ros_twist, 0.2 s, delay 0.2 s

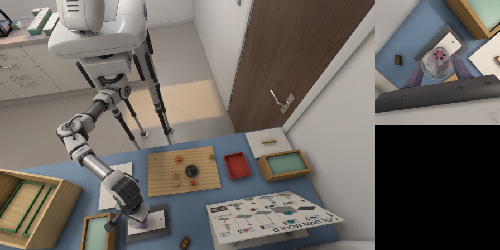R 891 84 180, 25 -15 -96, -50 -87 0, 59. Base. Camera 984 314 932, -55 3 -83, 15 99 -5

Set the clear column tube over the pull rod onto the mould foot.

twist: {linear: {x: 0.001, y: 0.000, z: -0.013}, angular: {x: 0.00, y: 0.00, z: 0.00}}
gripper: {position: 0.049}
cmd_vel: {linear: {x: 0.000, y: 0.000}, angular: {z: 0.00}}
